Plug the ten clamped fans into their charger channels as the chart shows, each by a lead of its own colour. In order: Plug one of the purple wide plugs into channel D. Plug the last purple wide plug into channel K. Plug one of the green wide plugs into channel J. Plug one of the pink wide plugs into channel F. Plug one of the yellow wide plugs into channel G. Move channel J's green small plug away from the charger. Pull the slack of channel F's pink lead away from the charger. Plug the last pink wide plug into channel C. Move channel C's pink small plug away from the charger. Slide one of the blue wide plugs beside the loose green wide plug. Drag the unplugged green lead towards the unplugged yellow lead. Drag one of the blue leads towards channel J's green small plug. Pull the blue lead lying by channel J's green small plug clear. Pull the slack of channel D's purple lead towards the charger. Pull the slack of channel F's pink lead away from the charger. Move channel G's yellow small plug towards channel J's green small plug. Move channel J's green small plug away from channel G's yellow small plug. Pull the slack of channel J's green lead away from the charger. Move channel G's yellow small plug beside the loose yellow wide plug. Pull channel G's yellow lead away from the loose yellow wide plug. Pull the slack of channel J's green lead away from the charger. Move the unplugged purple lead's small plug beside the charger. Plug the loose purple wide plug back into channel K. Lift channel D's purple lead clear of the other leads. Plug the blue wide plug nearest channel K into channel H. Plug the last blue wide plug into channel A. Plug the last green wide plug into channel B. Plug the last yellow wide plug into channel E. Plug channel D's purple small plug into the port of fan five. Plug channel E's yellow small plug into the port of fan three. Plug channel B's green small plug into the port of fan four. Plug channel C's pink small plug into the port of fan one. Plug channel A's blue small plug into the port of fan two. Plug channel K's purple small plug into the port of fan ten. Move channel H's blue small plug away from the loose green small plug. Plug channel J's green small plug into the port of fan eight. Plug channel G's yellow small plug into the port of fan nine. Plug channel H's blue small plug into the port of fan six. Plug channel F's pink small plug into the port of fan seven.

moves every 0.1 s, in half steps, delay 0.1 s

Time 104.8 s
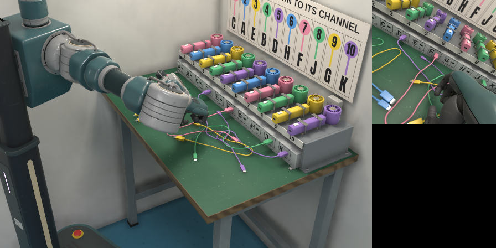C533 R505708568489598517587501549011t517529606i518565607m507544574r490540566l479539559e488631469

R486504494501436502500
R486508494502436499500
R478532488502442499500
R469552482502450499500
R475542487500470500500
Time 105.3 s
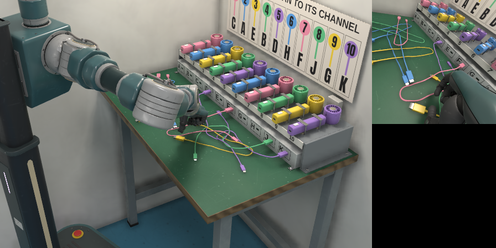C533 R500713565481598508545502589011t517529606i518565607m507544574r490540566l479539559e485627467

R488518495
hold
hold
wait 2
R494500502
hold
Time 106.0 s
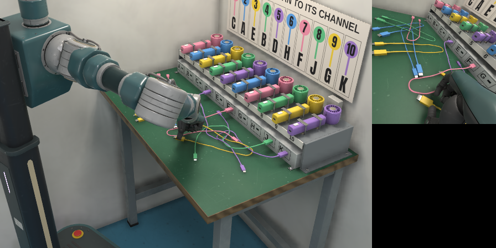C533 R498716563480598506537502593011t517529606i518565607m507544574r490540566l479539559e486627468

R494500502500498500500
hold
hold
hold
R497518503500502500500
